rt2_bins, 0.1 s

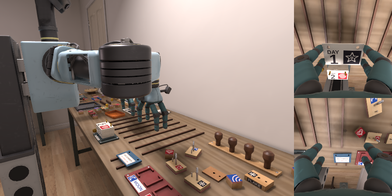R 335 -272 126, -1 0 -100, 4 -100 0, 94, tips 19 -55 131, 19 55 131, -19 55 131, -19 -55 131. L 360 -47 115, 2 1 -100, 2 -100 -1, 85, tips 18 51 131, 19 -51 131, -19 -51 131, -19 51 131. Base. Camera 7 -795 357, 50 84 -22, 85 -52 -4

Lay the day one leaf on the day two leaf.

0 128 128 128 128 128 128 39 128 128 128 128 128 128 128 128 128 128 128 128 127 128 128 128 128 128 94 128 128 128 128 128 128 128 128 128 128 128 128 128 128 128
